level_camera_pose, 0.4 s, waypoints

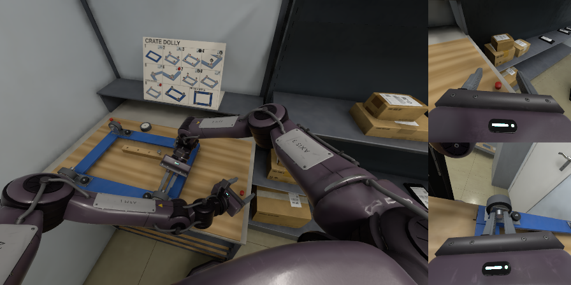R -188 561 273, -41 46 -79, -88 -41 23, 16. L 113 572 284, 70 41 59, 64 0 -77, 76. Base. Camera 642, 0 74 67, 100 0 0
R453640318459546421412459523016 L528643321570541559564500423076 B500500500

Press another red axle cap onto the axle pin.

R453640318459545421412459523000
